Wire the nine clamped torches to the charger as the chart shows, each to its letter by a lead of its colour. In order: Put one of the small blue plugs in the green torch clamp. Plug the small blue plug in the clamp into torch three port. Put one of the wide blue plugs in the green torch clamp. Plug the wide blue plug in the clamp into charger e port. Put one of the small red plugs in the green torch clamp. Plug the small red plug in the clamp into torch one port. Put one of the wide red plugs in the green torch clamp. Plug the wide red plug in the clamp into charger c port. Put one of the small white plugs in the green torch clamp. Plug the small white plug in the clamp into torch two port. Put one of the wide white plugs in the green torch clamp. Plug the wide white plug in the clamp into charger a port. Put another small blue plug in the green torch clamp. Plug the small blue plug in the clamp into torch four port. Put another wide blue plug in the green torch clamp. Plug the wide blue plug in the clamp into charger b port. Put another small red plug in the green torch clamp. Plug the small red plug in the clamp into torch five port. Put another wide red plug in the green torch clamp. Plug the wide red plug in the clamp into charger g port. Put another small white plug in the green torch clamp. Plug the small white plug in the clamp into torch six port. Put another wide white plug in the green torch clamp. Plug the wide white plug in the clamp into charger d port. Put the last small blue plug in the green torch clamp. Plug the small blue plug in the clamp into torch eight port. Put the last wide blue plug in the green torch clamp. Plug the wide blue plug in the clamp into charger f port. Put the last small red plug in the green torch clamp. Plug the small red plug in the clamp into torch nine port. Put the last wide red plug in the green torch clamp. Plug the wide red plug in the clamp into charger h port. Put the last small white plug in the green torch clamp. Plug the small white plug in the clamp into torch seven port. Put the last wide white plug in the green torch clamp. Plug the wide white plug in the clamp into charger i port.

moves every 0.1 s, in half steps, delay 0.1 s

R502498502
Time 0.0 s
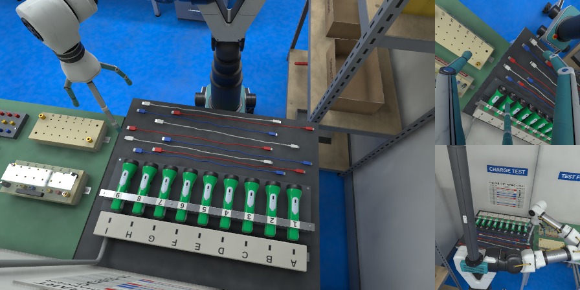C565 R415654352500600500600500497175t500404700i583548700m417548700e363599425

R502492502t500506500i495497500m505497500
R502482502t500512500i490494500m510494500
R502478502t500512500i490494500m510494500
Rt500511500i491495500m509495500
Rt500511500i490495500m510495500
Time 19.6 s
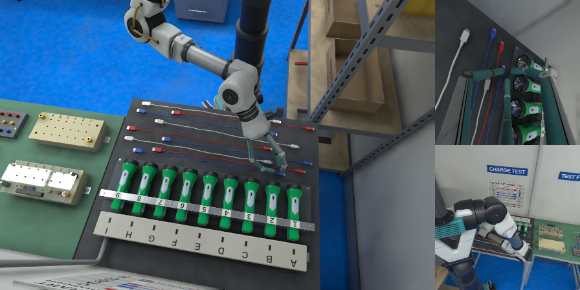C565 R545686314551570449464464414020t500483699i515508699m486508700e440630411

R502502502500456500500
R500500502500470498500
hold
hold
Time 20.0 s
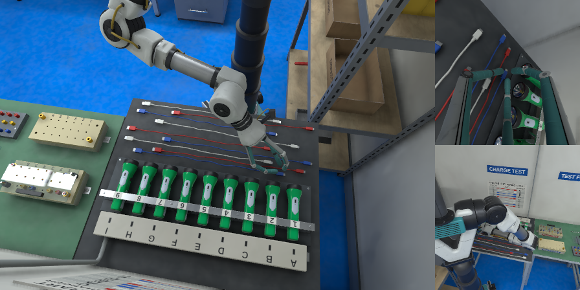C565 R546687315562569463486464408020t500483699i515508699m486508700e429619395

R502498504502496500500
hold
hold
hold
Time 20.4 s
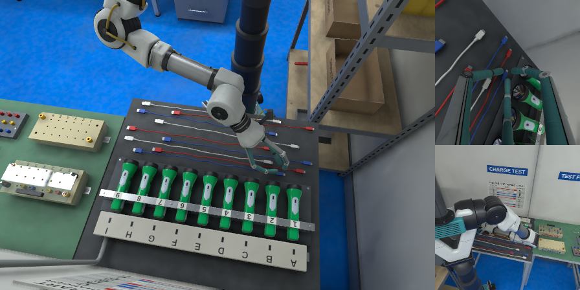C565 R546687315563569465487464407020t500483699i515508699m486508700e429619393

hold
R505510490498510500500
R510522479498520500500
R511530481498520500500
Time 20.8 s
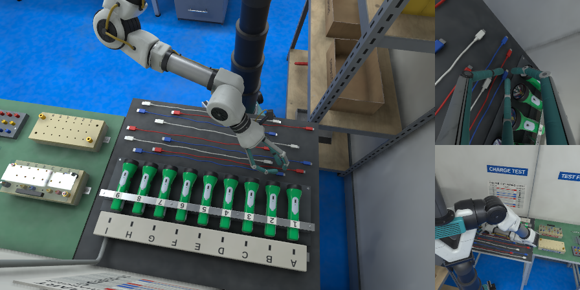C565 R546688314562569464486464408020t500483699i515508699m486508700e431621395

R507528487
R502524494
R500518496
R500512498
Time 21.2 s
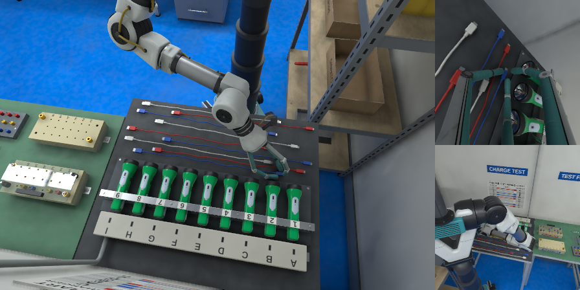C565 R547692312559569459479464409020t500483699i515508699m486508700e435624398

hold
Rt500503501i496498500m504497500
R498510498
Rt500503501i496498500m504497500
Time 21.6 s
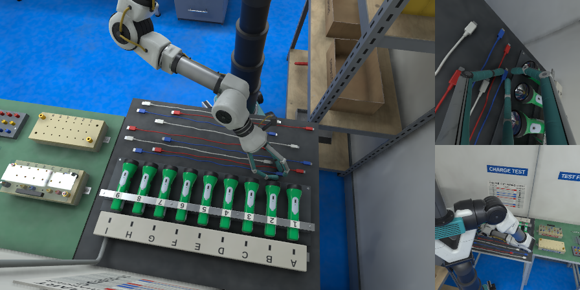C565 R548692312560569459479464409018t500485699i514507699m487508699e436625398

Rt500498500i496498500m500500499
Ri496498500
Ri496498500
Ri496498500m499500500
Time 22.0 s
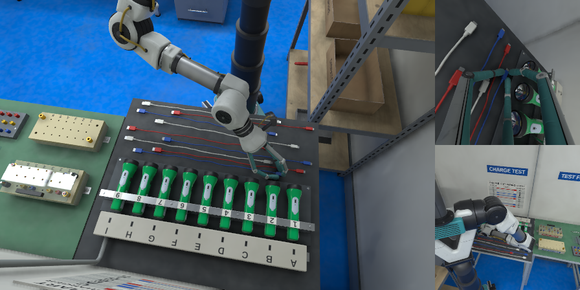C565 R548692312560569459479464409012t500486699i508504699m488508699e435625398

Rt500498501i496498500
Ri499500500
Rt500503499i495497497m506496498
Rt500506498i493496496m509495497
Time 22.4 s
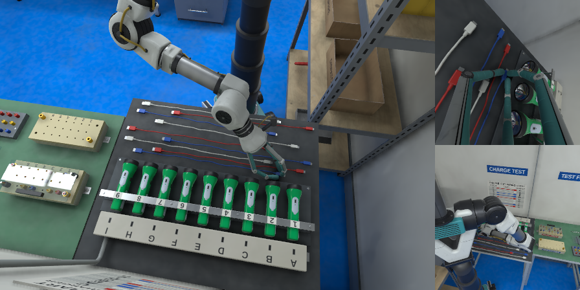C565 R548692311560569459479464409010t500485699i504503699m487508699e435625398

Rt500505499
R498502500i497498499m506495498
R498494500m505495498
R498484502500508502500
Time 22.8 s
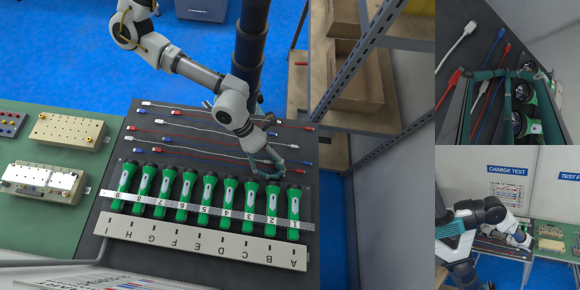C565 R548693311560569459479464409004t500487698i501500697m491507698e436625398

R498472504500520502500
R501466510500532500500i498499500m504496499
R499468512500542500500t500503499i500500501m502496499
R495476512500548502500m503496498e572546599
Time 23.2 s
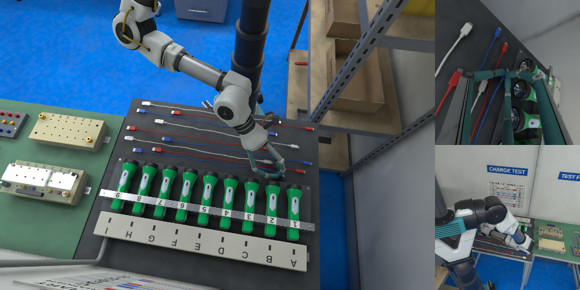C565 R547690311556569455472464411004t500487698i500500697m490506699e438627403

R491482513500552502500m504495498
R491484513498552502500t500505499i498499499m505495498
R491486513498554500500t500506499i497498499m506494498
R491488513498554500500i497498498
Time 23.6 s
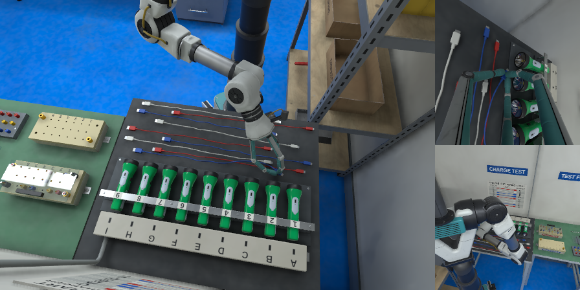C565 R545687312542570442451464421004t500487699i500500698m490506699e451634418

R491490513500554500500e613522584
R493490509500554502500m506493497e614514570
R492492507500554502500t500504498i499500500m505494497e613508558
R492496503500554502500t500503499i501501501m504495498
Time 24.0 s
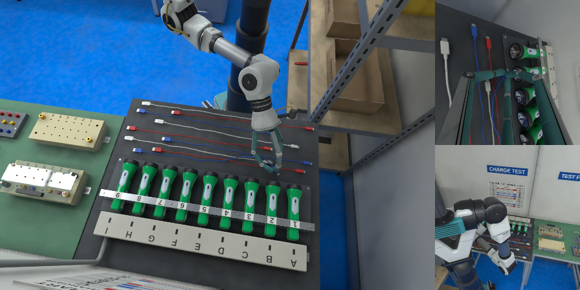C565 R542685313525570433430465438004t500487699i499499697m490506699e468638432

R490502499498554502500t500504499i500501501
R490504495498552500500
R489508491498552500500m503495498e595498505
R491508489500552500500e571502479
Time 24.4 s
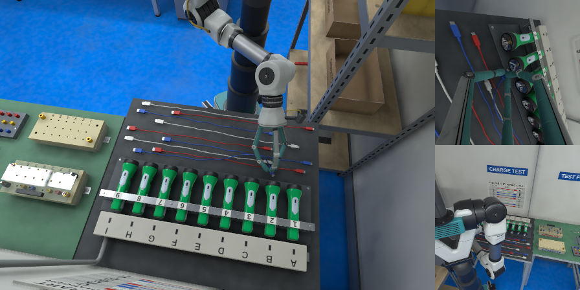C565 R539686312502570429414464463004t500487699i500500698m490506699e489638439

R489508489500554502500e557504460
R489508489500554502500e542506445
R489508487500554502500e542504441
R491504489498544500500e532502445
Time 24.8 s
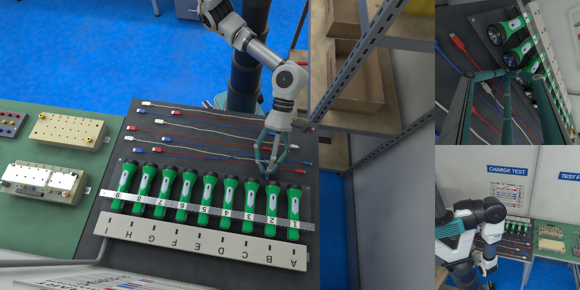C565 R536687311484570431408464485004t500487699i500500698m489506699e496639434

R493502492500530500500e521500462
hold
hold
hold
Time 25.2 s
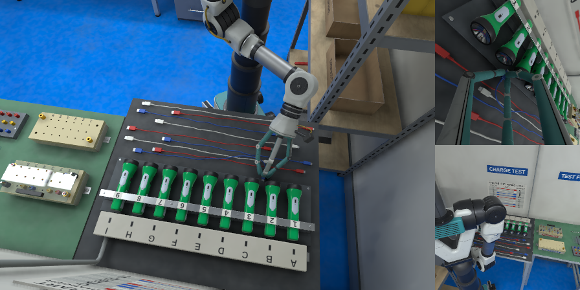C565 R534688309470570435407464503004t500487699i500500698m489506699e500639427

hold
R498504496494488502500i501500500m505495498
R493510490488478503500
R491514489488476503500
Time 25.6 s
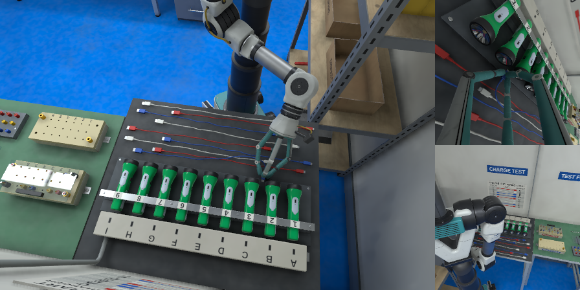C565 R534688309471569434407463502004t500487699i500500698m489506699e500639427

R493514488t500503499m504496499
Rt500501500m501499500
Rt500499500m499500500
Ri501501500m499500500
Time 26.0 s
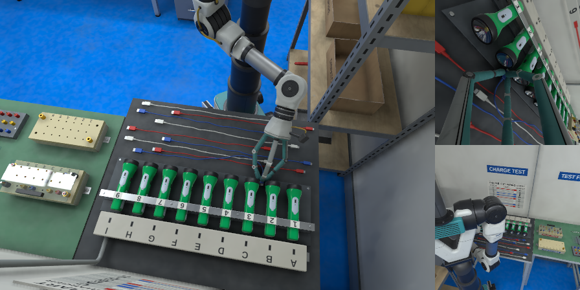C565 R533690306477566429407463496005t500487699i501500698m489507699e493640427

Rt500498500i502501500m498501500
Rt500497500i503502500m498501500
Rt500495500i503502500m497501500
Rt500495500m497501500
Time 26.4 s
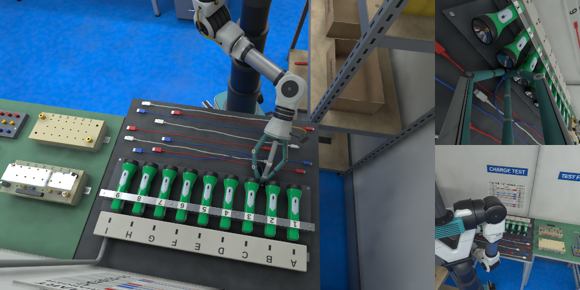C565 R533690306477566429407463496009t500486699i503502698m487508699e492640427

hold
Rt500496501m498501500
Rm498501500
R500492504t500496501
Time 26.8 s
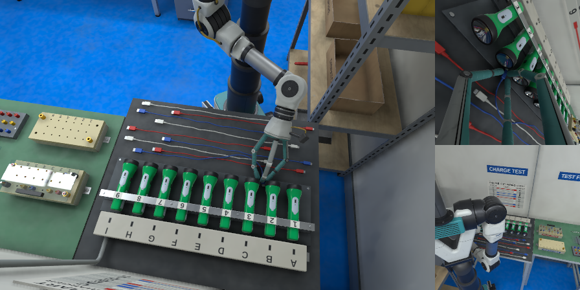C565 R533690306477566429407463496013t500483698i504503698m485509699e492640427

R500488506t500494501i504502500m496501500
R501490514492492503500t500494501i510506501m497501500
R502496524482484505500m500500501
R503504534475476508500t500502500i507504501m502499500
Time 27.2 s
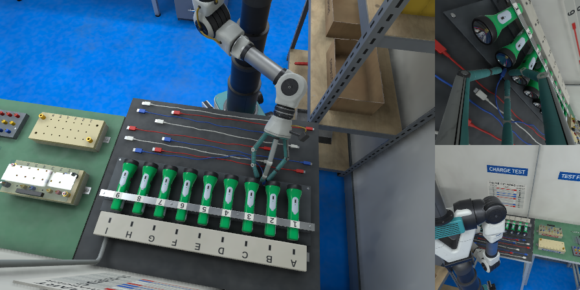C565 R533689307478564426408461494026t500477700i513508699m482510699e490640429

R503508538472474506500t500505500
R504508530478478504500
R503504518m501500500
hold
